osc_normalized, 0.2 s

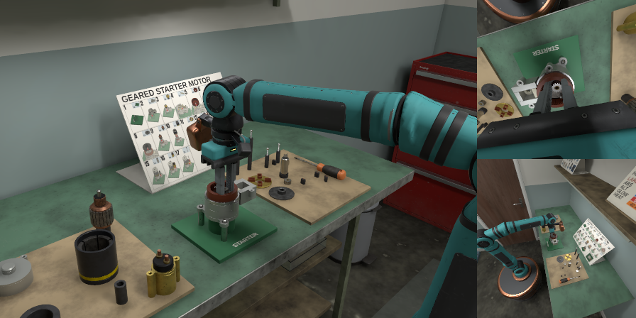R 554 23 142, -1 1 -100, 20 98 0, 19. Base. Camera 8 739 654, 52 -73 -44, -80 -59 4

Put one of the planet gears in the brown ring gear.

[0.000, 0.000, 0.000, 0.000, 0.000, 0.000, 0.84, 0.000, 0.000, 0.000]
